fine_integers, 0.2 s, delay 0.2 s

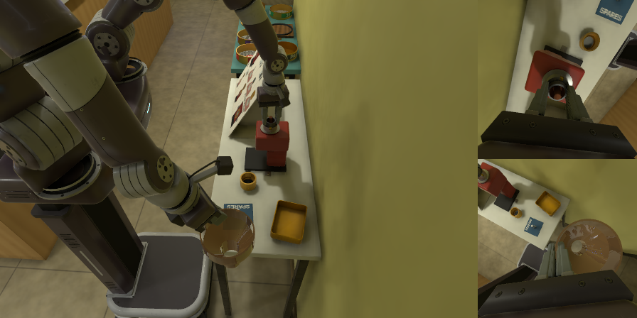R 359 -238 351, 36 27 -90, 58 -81 -1, 6. L 491 238 207, -1 0 -100, -99 -16 1, 35. Base. Camera 428 -558 862, -4 68 -73, 100 4 -3
35878,-23764,35088,-27829,-8902,-6472,619,49136,23809,20735,23903,-20315,-134,3491,0,0,0

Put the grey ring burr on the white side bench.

35882,-23769,35108,-27836,-8907,-6479,0,49179,23769,23079,23904,-20312,-142,2482,-13,1,0
